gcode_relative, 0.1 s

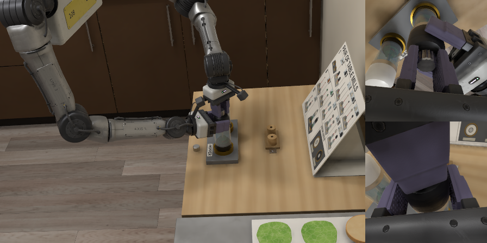R 504 34 982, 77 62 -18, 63 -78 0, 55. L 503 34 1024, -1 -1 -100, -58 -81 1, 24. Base. Camera 998 -1519 2127, -31 76 -57, 95 30 -11

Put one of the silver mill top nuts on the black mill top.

T1 G91 G1 X0.0 Y0.0 Z0.0 A0.0 B0.0 C0.0 S45.0
T2 G91 G1 X0.0 Y0.0 Z0.0 A0.0 B0.0 C0.0 S38.6
